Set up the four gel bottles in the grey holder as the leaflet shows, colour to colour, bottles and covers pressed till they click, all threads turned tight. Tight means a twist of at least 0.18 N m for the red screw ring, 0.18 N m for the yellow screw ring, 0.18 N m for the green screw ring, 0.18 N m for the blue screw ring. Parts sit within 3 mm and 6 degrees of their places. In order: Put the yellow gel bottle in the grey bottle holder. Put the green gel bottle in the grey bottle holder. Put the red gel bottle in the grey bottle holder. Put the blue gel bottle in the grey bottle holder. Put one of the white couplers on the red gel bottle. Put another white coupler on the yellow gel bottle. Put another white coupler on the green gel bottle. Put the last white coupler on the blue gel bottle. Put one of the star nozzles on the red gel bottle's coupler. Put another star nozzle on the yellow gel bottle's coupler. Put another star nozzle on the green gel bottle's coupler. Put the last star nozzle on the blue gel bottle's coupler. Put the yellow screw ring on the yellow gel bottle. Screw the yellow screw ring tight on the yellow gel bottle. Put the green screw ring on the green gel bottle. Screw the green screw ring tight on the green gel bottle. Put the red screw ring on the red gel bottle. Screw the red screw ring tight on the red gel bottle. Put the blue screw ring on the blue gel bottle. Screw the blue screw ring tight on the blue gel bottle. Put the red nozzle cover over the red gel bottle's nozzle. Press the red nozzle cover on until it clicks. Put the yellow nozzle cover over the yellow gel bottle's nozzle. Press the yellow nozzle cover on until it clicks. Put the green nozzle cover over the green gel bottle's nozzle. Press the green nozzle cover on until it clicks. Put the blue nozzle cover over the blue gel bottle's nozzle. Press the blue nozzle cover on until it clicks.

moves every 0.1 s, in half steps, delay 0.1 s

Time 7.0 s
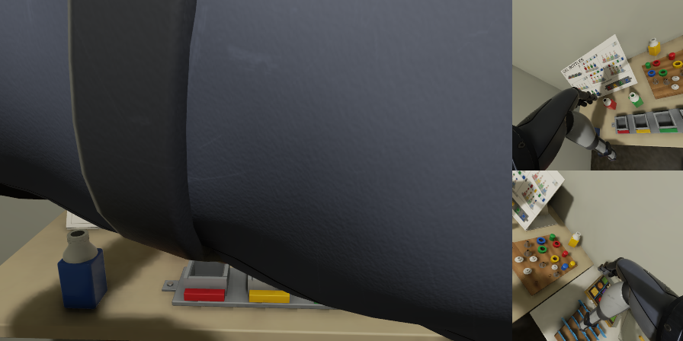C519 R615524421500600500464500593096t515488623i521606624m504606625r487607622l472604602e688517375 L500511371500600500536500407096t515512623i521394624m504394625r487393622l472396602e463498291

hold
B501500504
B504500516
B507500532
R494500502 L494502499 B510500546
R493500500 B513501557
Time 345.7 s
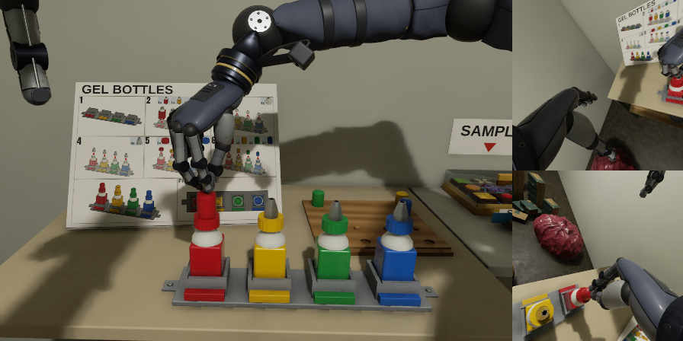C519 R486550382499600500425499434000t515541624i523549625m506549625r490541560l479540554e580491406 L457510327500600500574500433096t515512623i521394624m504394625r487393622l472396602e459499240

R502530503
hold
R502530503
hold
hold
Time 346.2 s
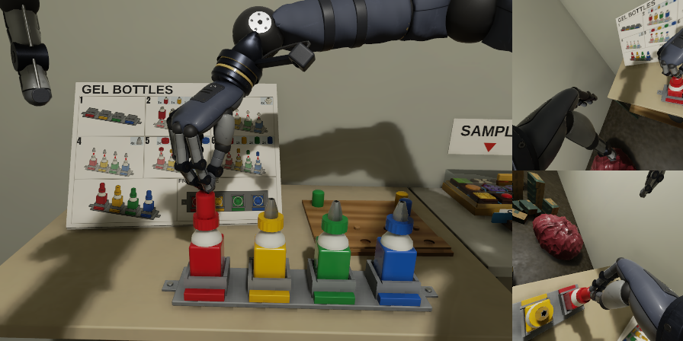C519 R486550382498600500425499434000t515539624i522547624m507547624r490541561l478540555e580491406 L457511327500600500574500433096t515512623i521394624m504394625r487393622l472396602e459499239

hold
R502532503
R502536503
Re498510501
R503536505
R503538505
hold
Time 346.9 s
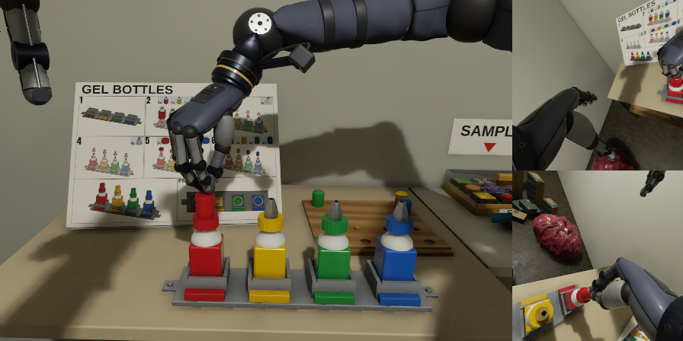C519 R486550382498600500425499434000t515539624i522547624m507546624r490541561l478540555e580491406 L457511327500600500574500433096t515512623i521394624m504394625r487393622l472396602e459499240

Rm499501499
Rm499499499
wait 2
R502540503
R502542503
R502544503
R502546503
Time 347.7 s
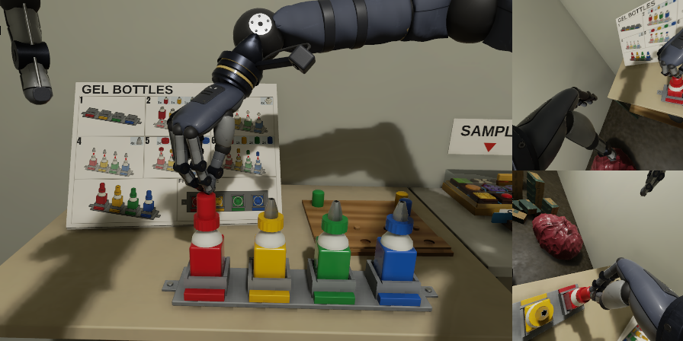C519 R486550382498600500425499434000t514539625i522546624m506547624r490541561l478540555e580491406 L457510326500600500574501433096t515512623i521394624m504394625r487393622l472396602e459499240

hold
R502548503
hold
R503550505
hold
R494506506499500498500
hold
R494506502t501509497m500499499
Rt501508498m500497499
R502508499m500497499
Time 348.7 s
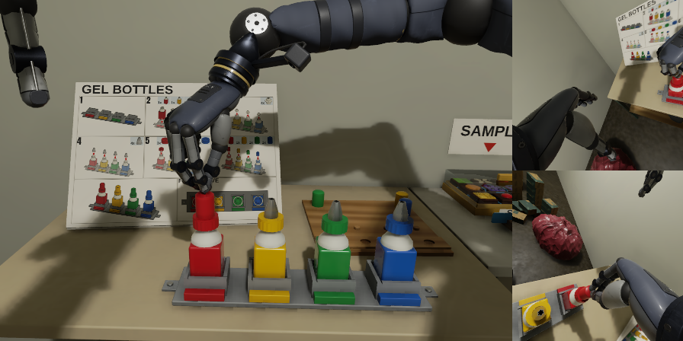C519 R485550383499600500425499434000t515540624i523549625m506548624r490541561l478540555e580492406 L456511327500600500574500433096t515512623i521394624m504394625r487393622l472396602e459499240

hold
hold
R502506499
R505506497501498497500
R505502497
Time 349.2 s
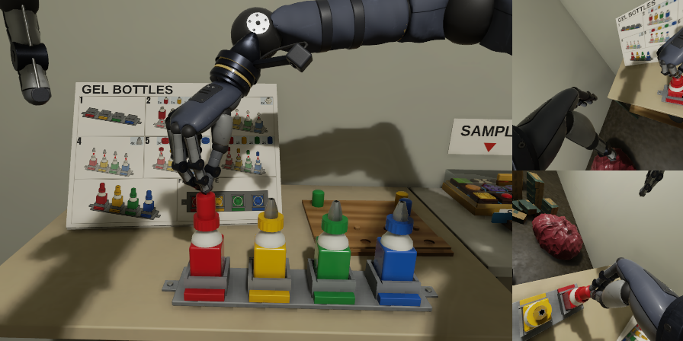C519 R485550383499600500425499434000t515541624i523549625m506548625r490541561l478540555e580492406 L456511327500600500574500433096t515512623i521394624m504394625r487393622l472396602e459499240

R503498498
R502496499
Rm500499499
Rt501508497i500497499m500499498
Rt501509497i499496499m500498498r500501499l500500499
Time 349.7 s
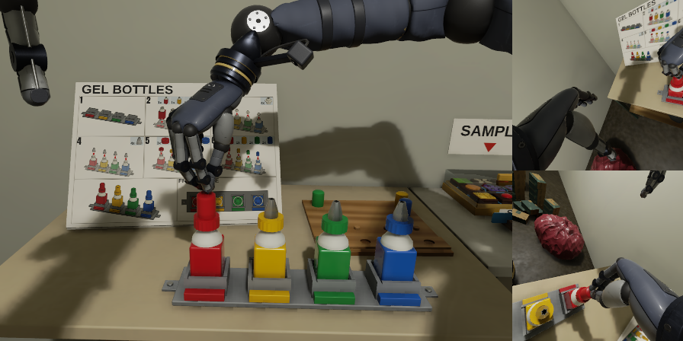C519 R486549383500600500425500434000t515541624i523550625m506549625r490541561l478540555e580491406 L456511327500600500574500433096t515512623i521394624m504394625r487393622l472396602e459499240

Rt501511496i499495498m500496498r500501498
Rt501512496m500495498r500501498l500501498
Rt501513495i498494497r500501497l500501498
Rt501508497i499497498m499497498l500501498
Rt500502499i499499499m499500499
